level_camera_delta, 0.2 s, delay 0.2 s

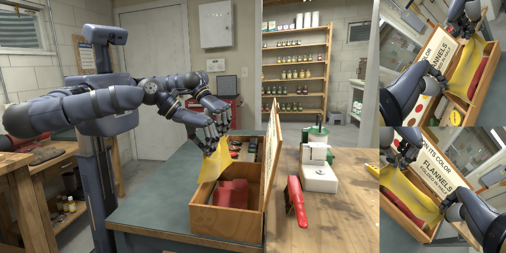R 29 231 633, 18 98 -6, 98 -18 -6, 0, tips 13 48 121, 18 56 125, 2 57 125, -13 51 122, -28 53 110. L 90 231 796, 19 98 -6, -58 16 80, 0, tips 17 -37 125, 21 -52 126, 8 -49 126, -13 -47 122, -28 -49 110. Base. Camera 432, -2 25 97, 100 7 0

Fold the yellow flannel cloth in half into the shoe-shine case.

R518507495500500499500t507524487i502482492m502490495r500500500l500501500 L519508496500505498500t503462480i498523489m496511494r500500500l501499500
